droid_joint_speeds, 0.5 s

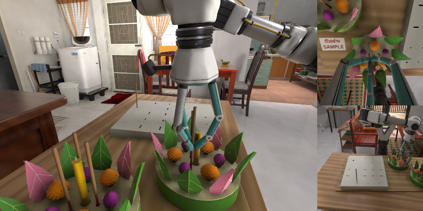R joints 125 4 -101 83 -65 89 13, 490 132 901, -5 -8 -100, -46 -88 9, 2, tips 0 -7 200, 6 4 201, -7 4 201. Torso joints 187. Camera 490 442 1105, 22 -91 -35, -97 -23 0

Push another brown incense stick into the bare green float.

[0.00, 0.00, 0.00, 0.00, 0.00, 0.00, 0.00, 1.00, 0.000, 0.000, 0.000, 0.000, 0.000, 0.000, 0.000, 0.000, 0.000, 0.000]
